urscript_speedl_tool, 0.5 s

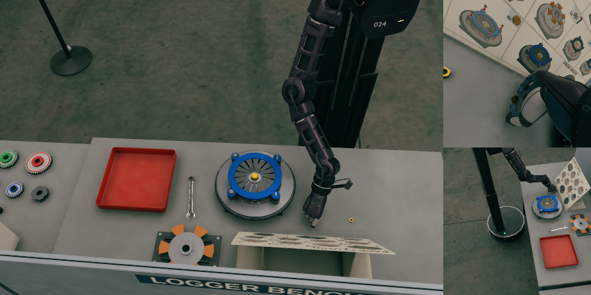R 222 1323 630, 0 100 0, -44 0 -90, 15, tips 15 21 91, 14 60 91, 5 36 60, -9 34 53, -19 34 47. Base. Camera 2170, -6 81 58, 100 7 0

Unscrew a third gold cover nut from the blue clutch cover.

speedl(in_tool([0.000, -0.001, -0.015, 0.00, 0.00, 0.00]), a=5)
rq_move(211)
set_thumb([0.000, 0.000, 0.000])
set_index([0.000, 0.000, 0.000])
set_middle([0.000, 0.000, 0.002])
set_ring([0.000, 0.000, 0.000])
set_little([0.002, 0.000, 0.002])
set_base([0.000, 0.000, 0.000])
